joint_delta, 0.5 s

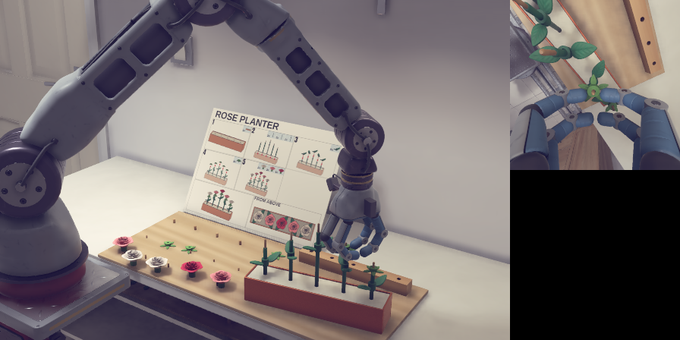R joints 45 41 98 0 40 -19, 651 -412 159, 1 -1 -100, 90 -44 1, 16, tips 19 -18 131, 18 15 131, -18 10 129, -18 -10 129. Torso joints 499. Base. Camera -416 -927 802, 76 53 -37, 57 -82 0

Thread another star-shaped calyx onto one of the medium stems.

R500504501500494500485t500502499i501496498m500503501r500498500 B500500500
